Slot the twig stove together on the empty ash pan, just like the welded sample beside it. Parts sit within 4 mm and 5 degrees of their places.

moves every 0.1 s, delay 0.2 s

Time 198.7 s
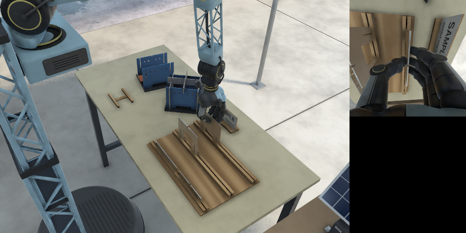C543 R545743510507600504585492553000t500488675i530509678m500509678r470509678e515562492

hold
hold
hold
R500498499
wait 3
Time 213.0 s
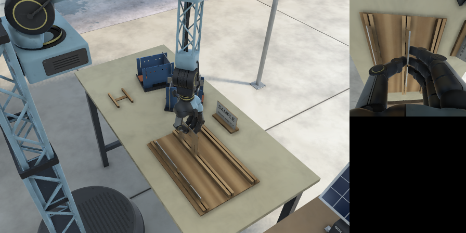C543 R520743494506600504585493553000t500487675i530508678m500508677r470507678e510561516

R500481500
R499469502
R496459506e484459488
R493453515500501500500e478453491
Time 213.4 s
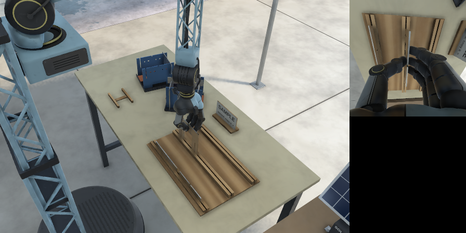C543 R520738494506600504585493553000t500487675i530508678m500508677r470507678e509557514

R488452526e473450493
R484454533500502500500e470453497
R481457538500502500500e469458500
R480462542501503500500
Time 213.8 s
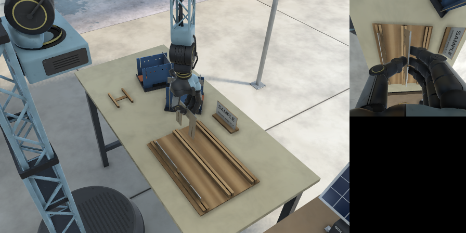C543 R516719502507600504585492552000t500487675i530508678m500508677r470507678e500538512

R479466545
R477471547500502500500
R477476549500503500500
R475482552
